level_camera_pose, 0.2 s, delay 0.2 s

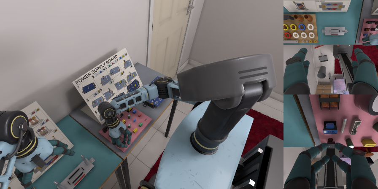R -74 767 371, 33 91 -26, 61 0 79, 15, tips 19 -15 131, 19 17 131, -19 10 130, -19 -10 130. L -270 496 163, 0 100 0, 61 0 79, 112, tips 19 66 131, 19 -66 131, -19 -66 131, -19 66 131. Base. Camera 814, 1 73 68, 100 -2 0
R481692343533591474561500579015t500500500i500500500m500500500r500500500 L433624291500600500561500579112t500500500i500500500m500500500r500500500 B500500500

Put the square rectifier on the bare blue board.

R482688344533591474561500579001t500503499i500495498
